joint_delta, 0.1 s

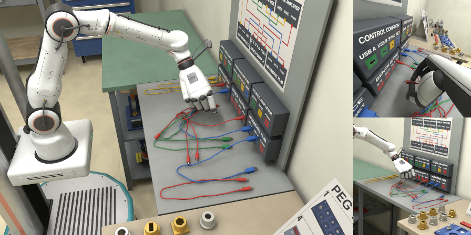R joints -12 18 98 -68 72 114, 702 -27 56, 39 -1 -92, -2 -100 0, 0, tips 24 52 154, 26 79 156, 9 64 87, -14 60 79, -31 60 71. Torso joints 320. Base. Camera 428 -953 775, 11 78 -62, 99 -16 -3

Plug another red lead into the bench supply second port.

R502538450500523482500t503517491i503485491m500500501r499502500l500500501
